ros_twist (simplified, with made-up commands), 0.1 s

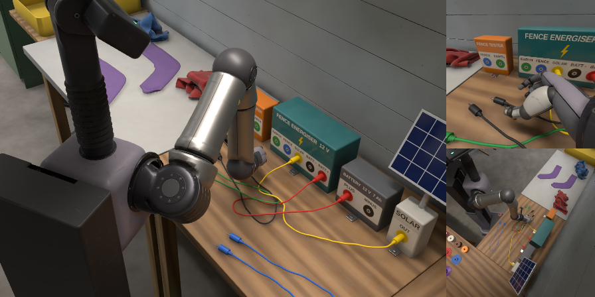R 512 -117 53, 44 59 -67, 80 -60 0, 30, tips 13 10 105, 13 69 105, 6 36 62, -8 34 56. Base. Camera -512 -517 974, 71 32 -63, 42 -91 0

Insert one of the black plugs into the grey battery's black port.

twist: {linear: {x: 0.034, y: 0.037, z: -0.046}, angular: {x: 0.00, y: 0.00, z: 0.05}}
gripper: {position: 0.028}
thumb: {thumb_x: 0.003, thumb_y: 0.024, thumb_z: -0.003}
index: {index_x: 0.001, index_y: -0.029, index_z: -0.002}
middle: {middle_x: 0.000, middle_y: 0.000, middle_z: 0.000}
ring: {ring_x: 0.000, ring_y: 0.000, ring_z: 0.000}
cmd_vel: {linear: {x: 0.000, y: 0.000}, angular: {z: 0.00}}
